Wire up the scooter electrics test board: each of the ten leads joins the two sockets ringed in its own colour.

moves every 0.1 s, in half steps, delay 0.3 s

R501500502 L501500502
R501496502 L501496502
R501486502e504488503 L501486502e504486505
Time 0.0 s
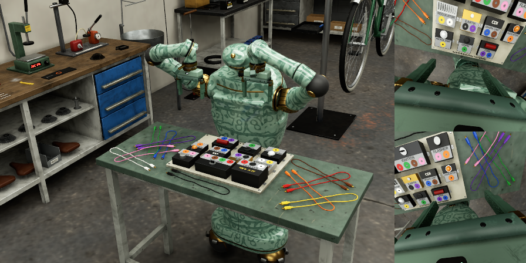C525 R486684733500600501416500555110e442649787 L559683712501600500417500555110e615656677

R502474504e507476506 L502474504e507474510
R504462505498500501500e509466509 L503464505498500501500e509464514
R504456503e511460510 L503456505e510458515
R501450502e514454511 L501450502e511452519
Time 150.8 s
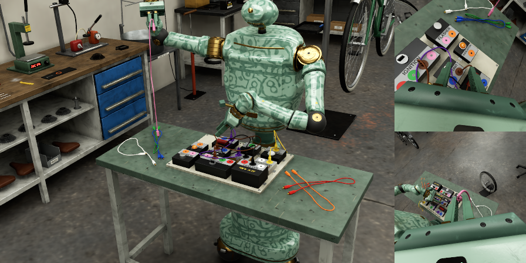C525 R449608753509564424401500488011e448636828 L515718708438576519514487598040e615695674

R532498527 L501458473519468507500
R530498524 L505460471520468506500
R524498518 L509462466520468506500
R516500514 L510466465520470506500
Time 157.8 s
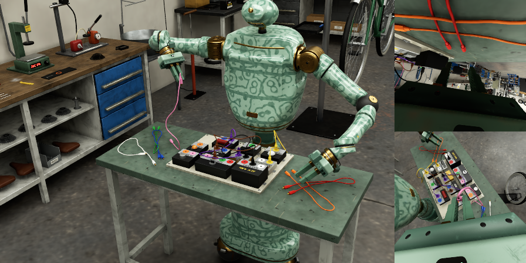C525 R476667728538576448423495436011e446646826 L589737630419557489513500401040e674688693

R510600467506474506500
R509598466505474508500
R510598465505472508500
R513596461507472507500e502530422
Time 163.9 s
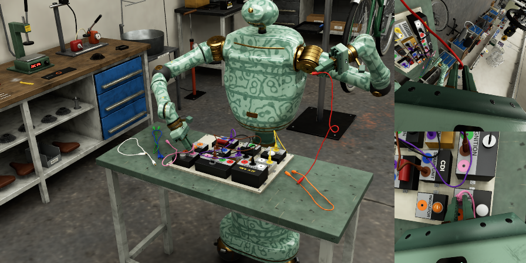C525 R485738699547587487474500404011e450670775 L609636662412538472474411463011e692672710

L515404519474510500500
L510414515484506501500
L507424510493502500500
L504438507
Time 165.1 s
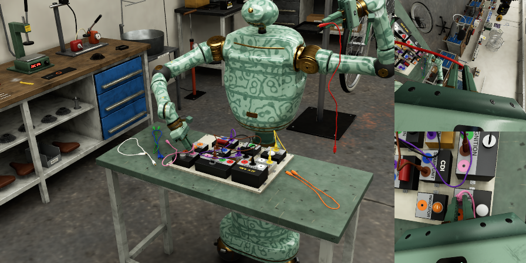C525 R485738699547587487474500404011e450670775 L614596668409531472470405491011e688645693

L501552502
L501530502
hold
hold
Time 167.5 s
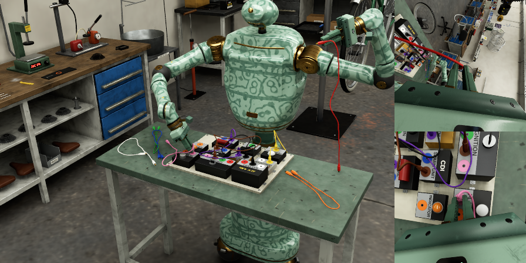C525 R485738699547587487474500404011e450670775 L614612668409531472470405491011e691660699

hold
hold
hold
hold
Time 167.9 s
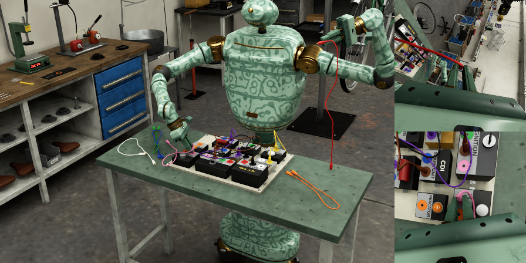C525 R485738699547587487474500404011e450670775 L614612668409531472470405491011e691660699

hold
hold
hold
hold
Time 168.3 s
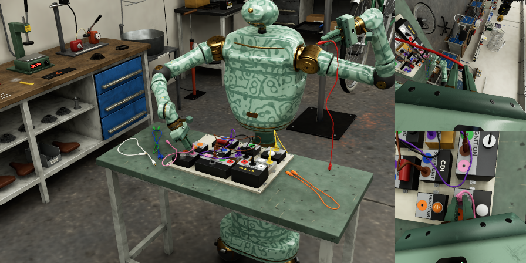C525 R485738699547587487474500404011e450670775 L614612668409531472470405491011e691660699

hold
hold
R498494501499500498510
R498494501499500498509
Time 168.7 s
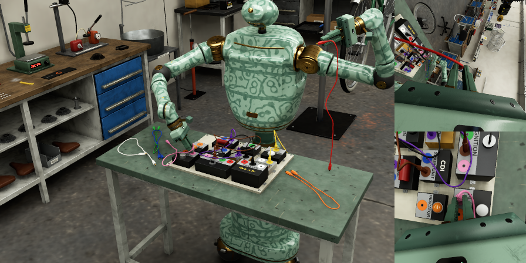C525 R485738699547587487474500404011e450670775 L614612668409531472470405491011e691660699

hold
hold
R501500502 L497500499500502500500
R500486507 L483504499499504498500
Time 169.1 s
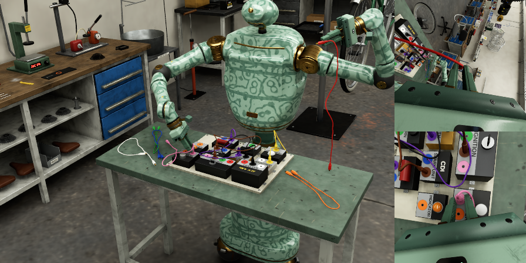C525 R485737699548587487474500404020e450669775 L614612669409531472470405491011e691660699

R500470514501500502500 L467512500500508496500
R500458529504502507500 L457530499498512494500
R501454545510506512520 L453552494497516492500
R504458557516512518500 L465580490496520491500
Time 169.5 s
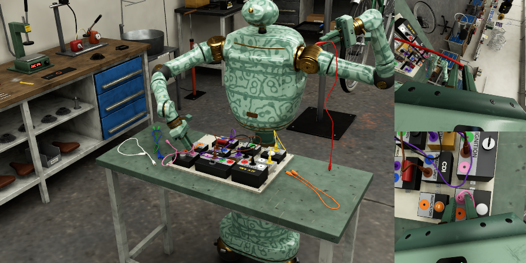C525 R485735700548587487474500404020e450669776 L612612668409532474469405492011e690660699

R503462563521516525500 L481602489496524491500e505538526
R502470565525516527500 L491612489495524489500
R500472567525516527500 L494612487492524488500
R500474569526516529500 L490614488487526487500
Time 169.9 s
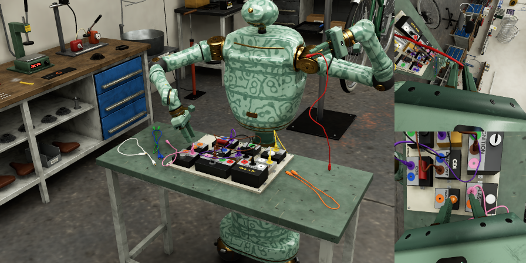C525 R485726709537593492467505406040e446662782 L603626667408537486463407498011e690662699

R496476572526516529500 L485614491485524488500
R495478570525516527500 L478610493482522488500
R495478573525516527500 L471610495479522485500
R490478573526516529500 L459606496476520485500
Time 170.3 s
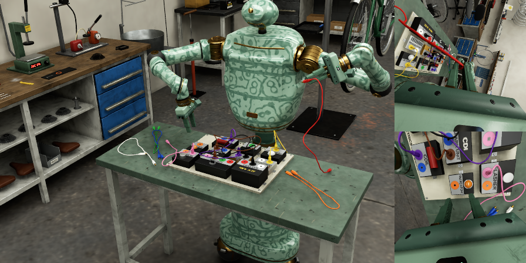C525 R485720723517598505454512412040e444654785 L601650665410543501457410512011e690671705

R483480573526518529500 L450604497473518484500
R476482570526518529500 L446596497470516484500
R470484567526516529500 L440588499467516483500
R456492557526516529500 L432582499465514482500
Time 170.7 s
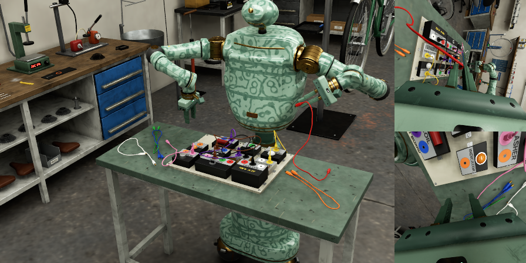C525 R483715738498598521441516421040e444648786 L594674664415552508453418532011e689675705

R443502541525516527500 L432572499465512482500e480454439
R442512521524516525500 L441560498470508484500e471478445
R447518503521514525500 L448550498473506484500e455530456
R454524492521514525500 L447546499473506484500e441572464
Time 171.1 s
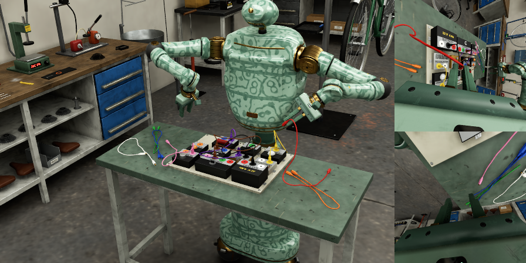C525 R476713751483591538429515432040e444643786 L581693664423564505449434556011e686671697

R455532486521514525500 L440548499471506481500e422586465
R456542483522516526500 L435550499469506477500e409584466
R463548483523516528500 L433550500469506477500
R472552487523516528500 L435550499469506477500
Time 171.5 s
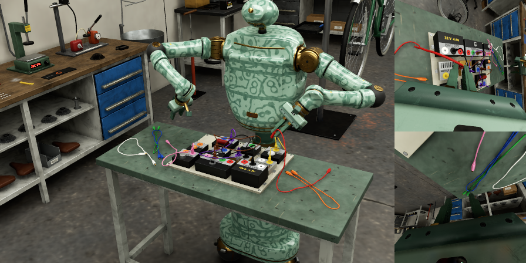C525 R465718751472579554419511442040e445642780 L569705664431572495447454571011e677675687

R482554490518514524500 L437548498469506475500
R490552495514510517500 L439544501475504476500
R494542499 L443540501483502485500
R497526499 L455534501490502492500
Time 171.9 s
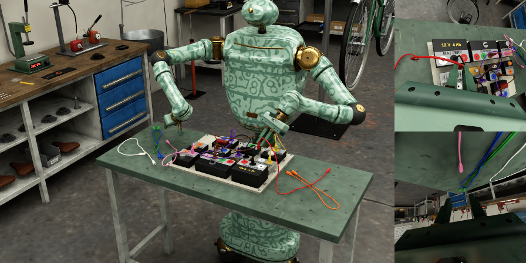C525 R457728748466562570411503454040e451649765 L555716664443580481445481581011e657692681

R500512500 L469524501
R500504500 L481516503
R500502500 L488508503
L496504500
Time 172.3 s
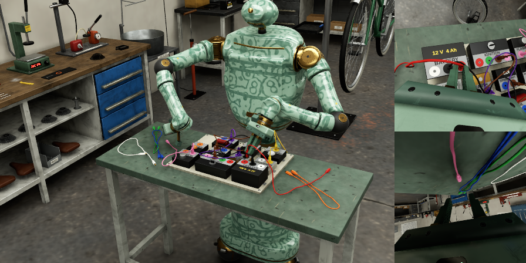C525 R456736748465557574410501457040e456656758 L544724664452583472446497584011e640699680

hold
L500500500
hold
hold
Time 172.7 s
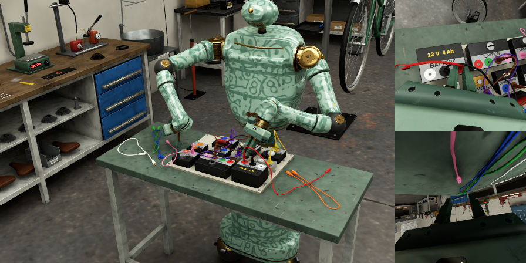C525 R456736748465557574410501457040e456657758 L541725664451583472446496584011e637701680

hold
R493518512501502502482 L501502502499500498500
R485536521 L500506500497500499500
R484550520500502500500 L500510500497500499500
R490552511 L500514500
R498542504 L500516500
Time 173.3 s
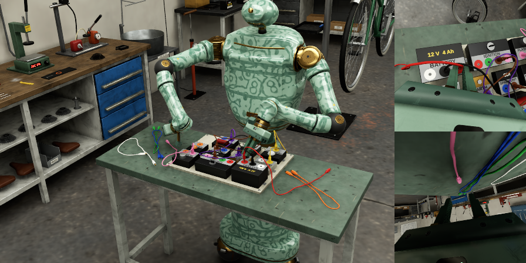C525 R456738748465557574410500457029e456658759 L541726664452583472446497584011e637701680

R500528500 L501516502
R499514498 L500514500
R500506500
hold
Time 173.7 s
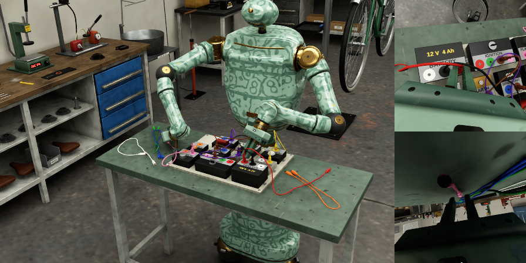C525 R453748752466557575409500458022e457665760 L541728664451582471446498584011e637702681

R500502500500500500478
hold
hold
hold
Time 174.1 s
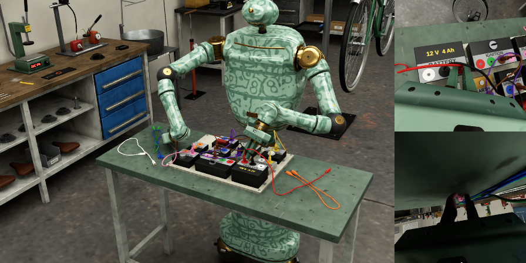C525 R453750751465557575409500458022e457667759 L541728664451582471446498584011e638702682

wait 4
L500514500
L503520501
L503524501
L502524499
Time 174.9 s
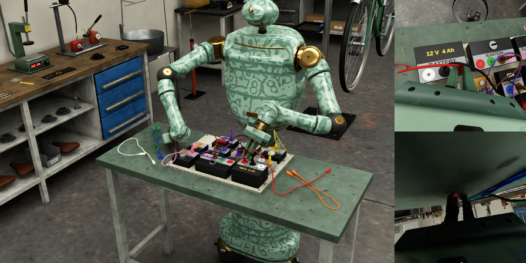C525 R454750751465557575409500458011e457667759 L541729664451582471446498584011e638702682

hold
L502522499
hold
L502520499
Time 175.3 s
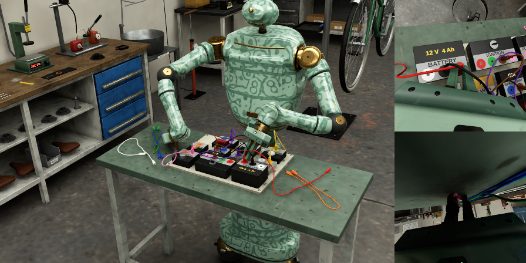C525 R454750751465557575409500458011e457667759 L541730664450581470446498584011e639703683

L502512499
L500506500
L500500500
R498502501497500499500 L500496500
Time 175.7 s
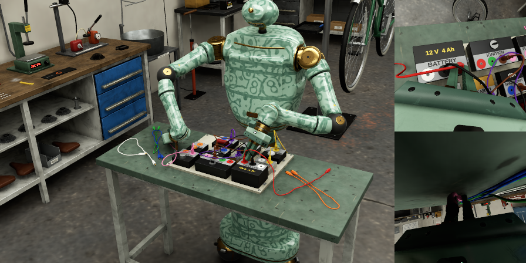C525 R454750751465557575409500458011e457667759 L541730664450581470446498584011e639703683

hold
hold
L500496500500500500510
L500496500500500500509
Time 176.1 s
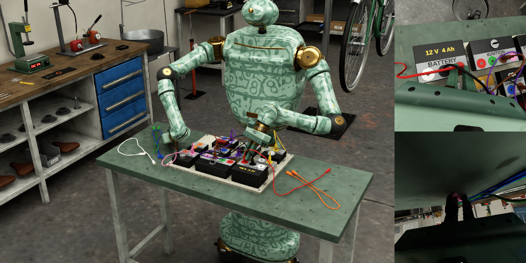C525 R454750751466557575409500458011e457667760 L541730664452583471446498584011e638703682

hold
hold
R500498500 L501496502
R500484500 L504484502
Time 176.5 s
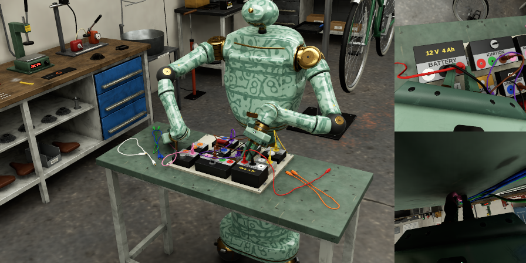C525 R454750751466557575409500458011e457667760 L541729664452583471446498584020e638702682

R501466497497500499500 L506466506
R504448495491498494500 L509444511504498495500
R510436489480496487500 L511426514512498490520
R514432484472496482500 L509412518521500484500
R519432478471496481500 L510404520526500478500
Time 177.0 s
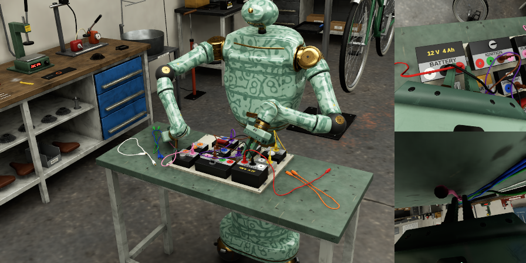C525 R453746751466558574409500458011e456664761 L542726664452583471446498584020e638701681

R524434470470496479500 L512400518529500474500
R527436464468496480500 L515396516530500473500
R532440458468496480500 L524396518532500472500
R537446454468496480500 L537400517532502472500
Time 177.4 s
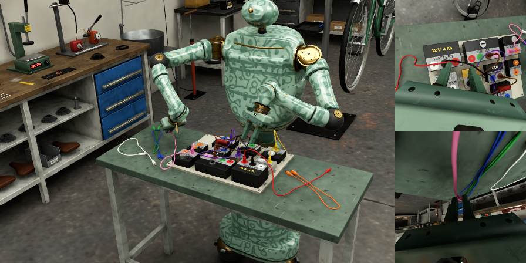C525 R456732748471574561411502455011e449652771 L544709667461590482445493583040e630690670

R543450448468496480500 L561410513530504473500e515392479
R545456445468494480500 L584430508530506473500
R549462440467494478500 L604466502528506473500e568426501
R550468437467496478500 L615498497526508471500e583438511
